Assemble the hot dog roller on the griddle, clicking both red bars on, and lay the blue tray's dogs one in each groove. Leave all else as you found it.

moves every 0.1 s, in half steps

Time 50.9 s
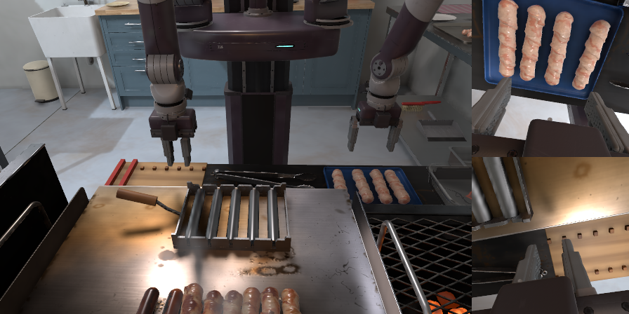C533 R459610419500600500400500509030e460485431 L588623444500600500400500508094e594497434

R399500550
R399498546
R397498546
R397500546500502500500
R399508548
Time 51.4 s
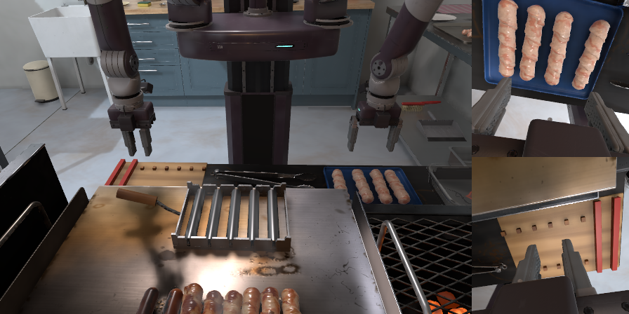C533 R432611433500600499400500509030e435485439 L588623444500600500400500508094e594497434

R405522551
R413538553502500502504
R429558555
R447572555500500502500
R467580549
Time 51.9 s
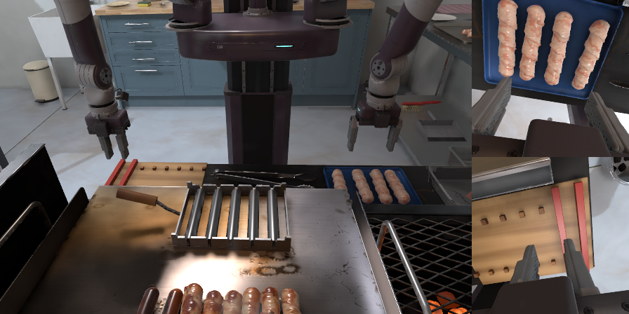C533 R412624447501600500400501510034e418498452 L587623444500600500400500508094e593497434

R481580542
R492564530
R498540520
R500518510
hold
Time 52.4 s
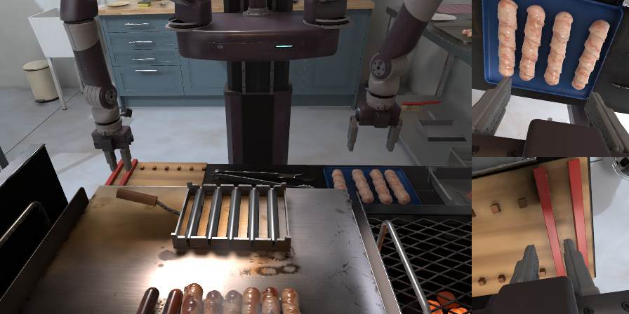C533 R410638454500600500400500510034e417512459 L587623444500600500400500508094e593497434

R500500502
hold
R500502502
R498514506
R496528510500498500500
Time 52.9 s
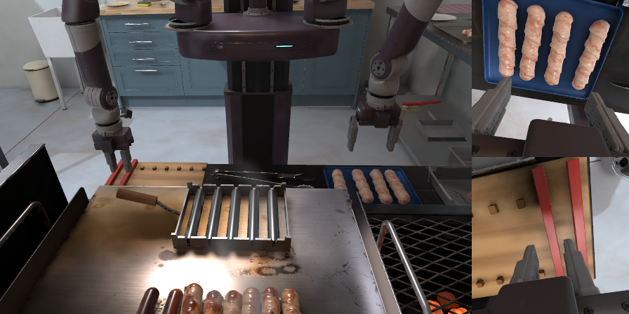C533 R410640454500600500400500510034e417514460 L587623444500600500400500508094e593497434

R496540510
R498544508
R500538506
R500528502
R500514502
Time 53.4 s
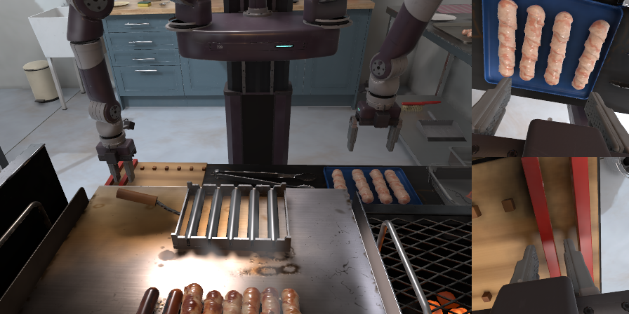C533 R409650456500600500400500509034e417524461 L587623444500600500400500508094e593497434

hold
hold
R500498500
R500498500500500500466
hold
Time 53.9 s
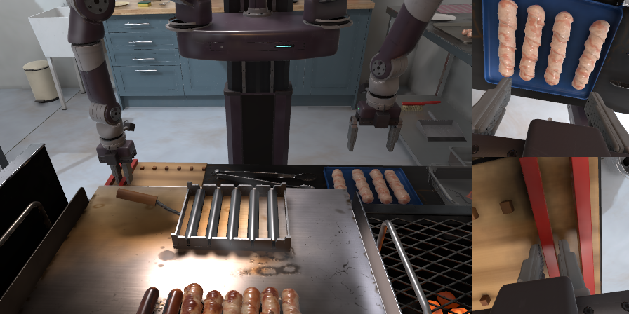C533 R409651456500600500400500509013e417525461 L587623444500600500400500508094e593497434

hold
hold
R500496502
R500480502
R500458502
R502434502500498500500
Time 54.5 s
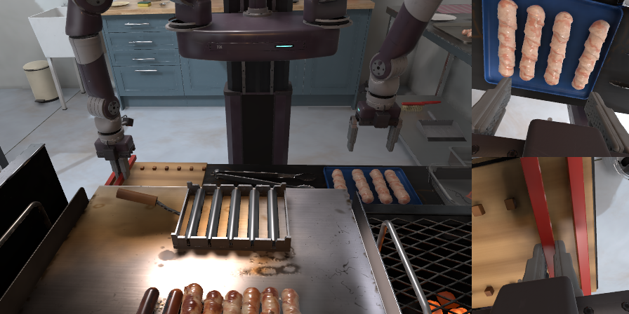C533 R409645456500600500400500509013e417520461 L587623444500600500400500508094e593497434

R502414502500494500500
R502402502500484500500
R502396500500474498500
R506394498502468498500
R510396492502466498500
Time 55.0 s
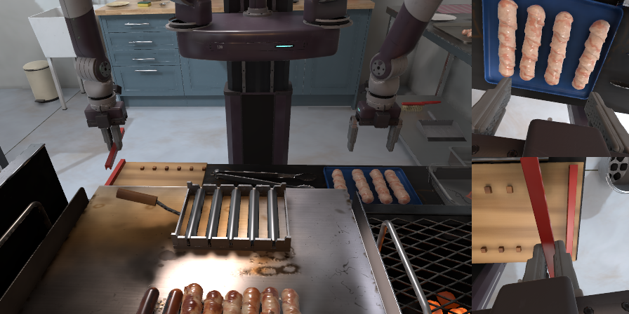C533 R410618455499600500401499489013e418495461 L587623444500600500400500508094e593497434

R520402482500466498500
R530412474500464498500
R541426463500462500500
R549440455500464500500
R551460455500470498500
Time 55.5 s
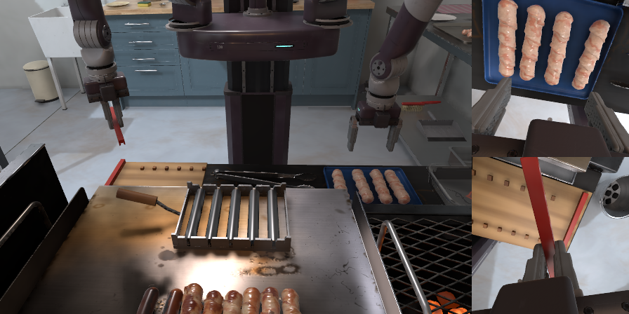C533 R419597446499600500409499458013e425473454 L588623444500600500400500508094e593497434

R549478459500474498500
R545484461500478498500
R551488455500476498500
R563494443500472498500
R573498433498470496500
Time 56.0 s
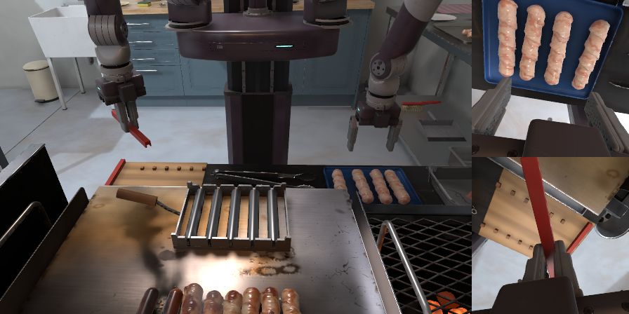C533 R433594432498600501421499438013e438468444 L587623444500600500400500508094e593497434

R577502429498470496500
R579504429498470496500
R577500427498470498500
R577500425500470498500
R577504425500470498500
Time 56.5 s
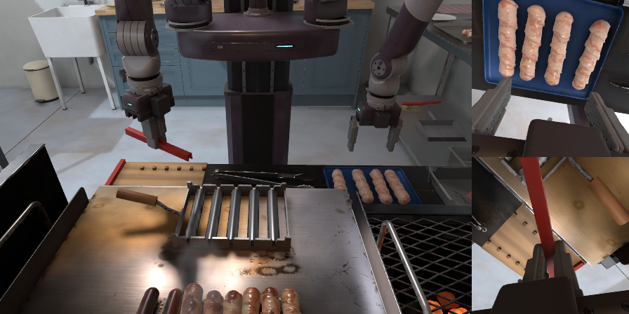C533 R453594412499600501441500419013e456471435 L588623444500600500400500508094e593497434

R577510425498470498500
R577514425498468498500
R575520427498468498500
R573526429498470500500
R571532429498470500500
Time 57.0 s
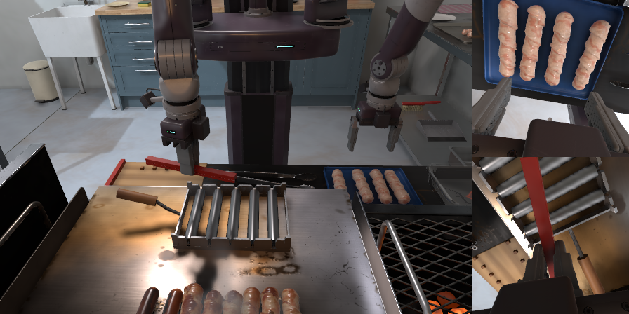C533 R473600392499600501465500406013e470481428 L588623444500600500400500508094e593497434

R571538431498468498500
R567542433498470498500
R563542439498472498500
R551534451498478498500
R537524467498484498500
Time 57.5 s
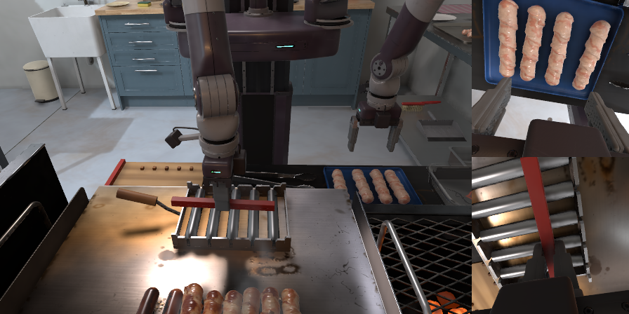C533 R489610376500600501489501401013e481499421 L588623444500600500400500508094e593497434

R520512480
R506504492498496498500
R500500500
hold
hold
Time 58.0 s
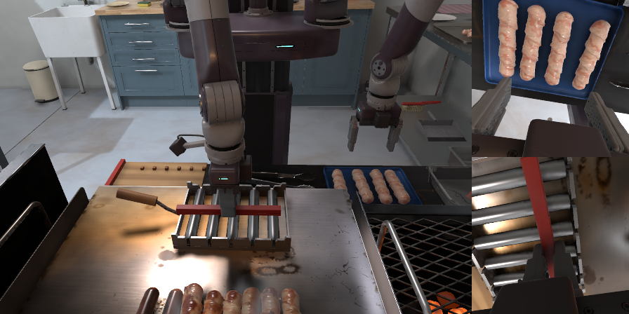C533 R491611375501600500492500400013e482502420 L588623444500600500400500508094e593497434

R498502484
R501506468
R501514458
R501520458
R500526472
